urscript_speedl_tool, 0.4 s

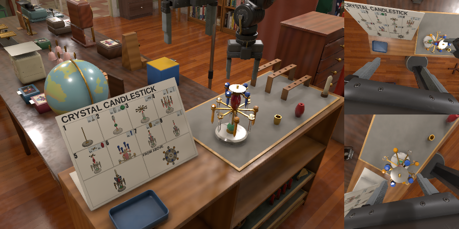R 239 453 908, 1 100 -1, 100 -1 -9, 78. L 41 237 705, 0 100 0, 87 0 49, 110. Camera 728, 0 56 83, 100 1 0

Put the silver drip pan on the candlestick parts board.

speedl(in_tool([-0.006, -0.010, -0.002, 0.00, 0.00, 0.00]), a=5) # right
rq_move(74) # right
speedl(in_tool([0.000, 0.000, 0.000, 0.00, 0.00, 0.00]), a=5) # left
rq_move(0) # left
